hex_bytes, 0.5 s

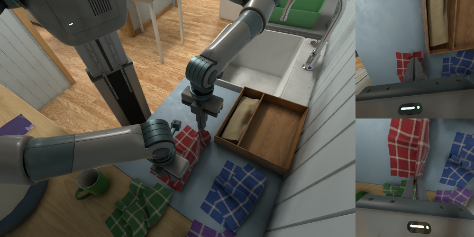R -82 596 196, 1 100 0, 83 0 -55, 9. L 31 577 380, 0 100 0, 83 0 -55, 2. Base. Camera 669, -9 81 59, 99 11 0

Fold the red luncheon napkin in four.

80A6ED915800800800F347FF69A95F800800800F6D800800800
